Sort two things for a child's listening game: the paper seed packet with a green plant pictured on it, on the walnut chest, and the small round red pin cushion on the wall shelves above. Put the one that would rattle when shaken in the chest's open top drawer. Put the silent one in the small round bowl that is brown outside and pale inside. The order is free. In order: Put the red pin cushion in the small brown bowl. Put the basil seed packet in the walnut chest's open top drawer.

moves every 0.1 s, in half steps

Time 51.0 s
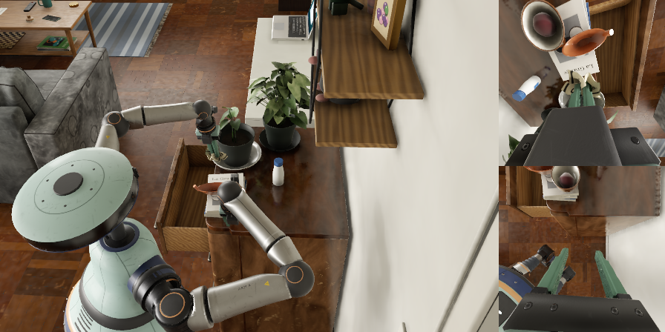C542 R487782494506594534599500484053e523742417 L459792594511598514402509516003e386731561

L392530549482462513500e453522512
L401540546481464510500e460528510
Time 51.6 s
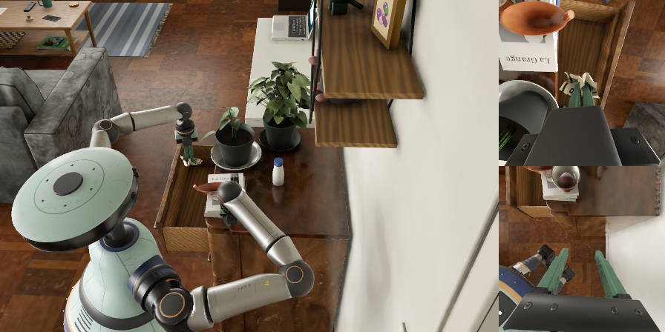C542 R487782494506594534599500484053e523742417 L435811605501600500401501484003e376743565

L499588504
L501560503500498500500
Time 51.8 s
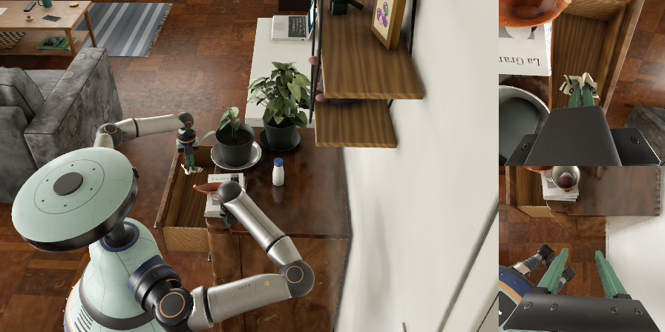C542 R487782494506594534599500484053e523742417 L435822605499600500402499482003e378747566

L499528502
L500508500
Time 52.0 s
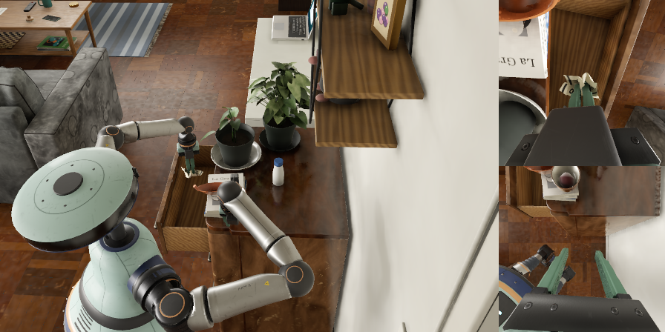C542 R487782494506594534599500484053e523742417 L435825606499600500402499482003e378749566

hold
hold
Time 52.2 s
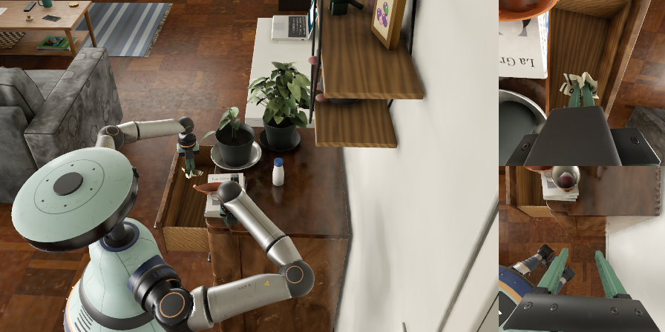C542 R487782494506594534599500484053e523742417 L435826606500600500402500482003e378749566

L500526500e504506500
L498556499e510518502
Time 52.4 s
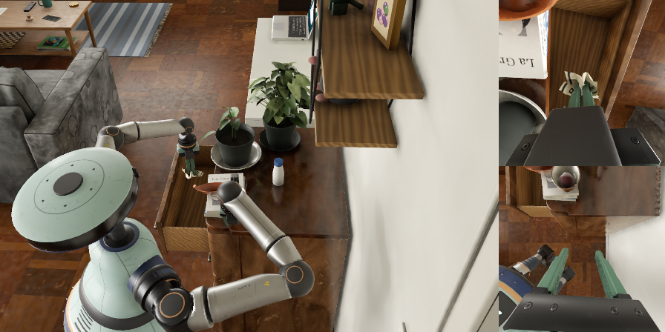C542 R487782494506594534599500484053e523742417 L435828605500600500402500482003e379750566

L496582499e512534502
L496598499501500498500e515542501
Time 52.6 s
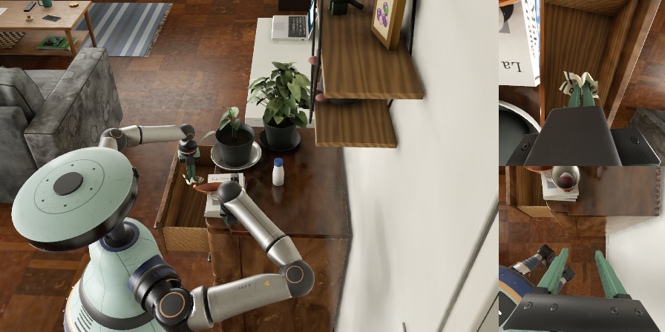C542 R487782494506594534599500484053e523742417 L434836605499600499402499482003e380753567

L498608499e522548498
L500608500
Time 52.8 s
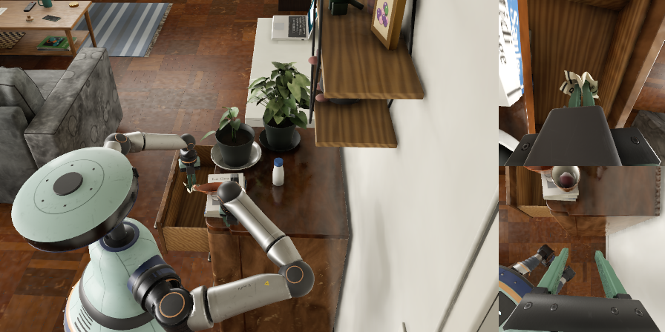C542 R487782494506594534599500484053e523742417 L434848605500600499402500482003e383759567

L501604498
L501594498
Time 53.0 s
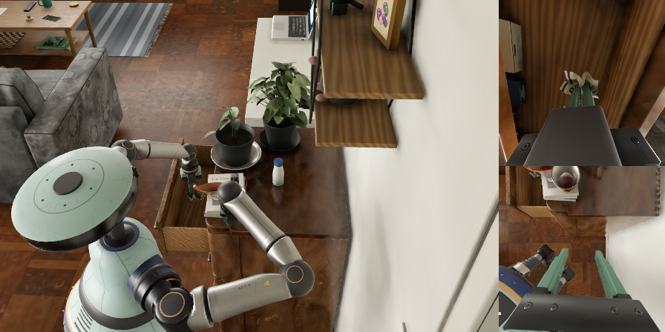C542 R487782494506594534599500484053e523742417 L434860605500600499402500482003e387766566

L500572500
L500558500
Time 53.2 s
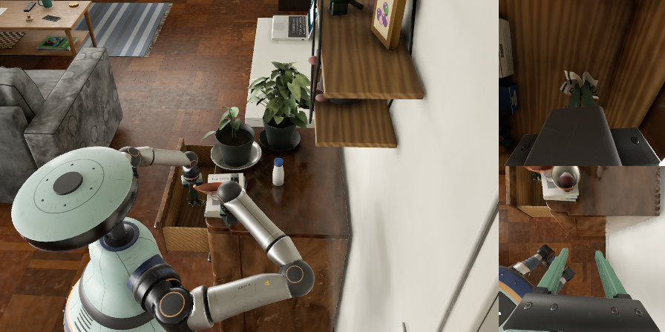C542 R487782494506594534599500484053e523742417 L434868605500600500402500482003e390772564

L500548500
L500540500
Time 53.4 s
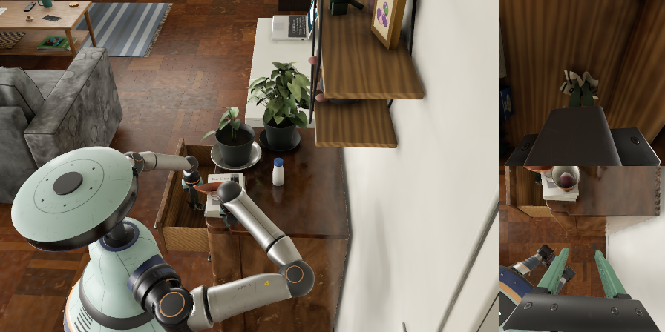C542 R487782494506594534599500484053e523742417 L434873605500600500402500482003e392776563

L500522500
hold
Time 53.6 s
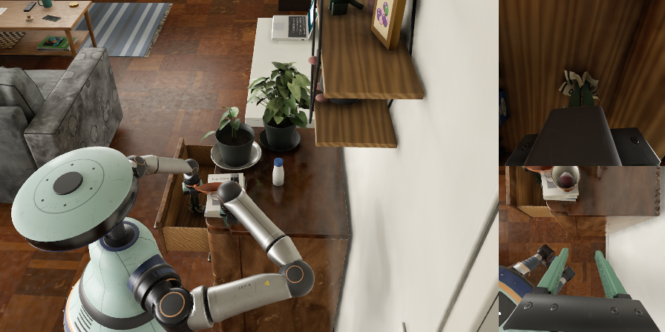C542 R487782494506594534599500484053e523742417 L434877605500600500402500482003e393779562

L500500500
hold
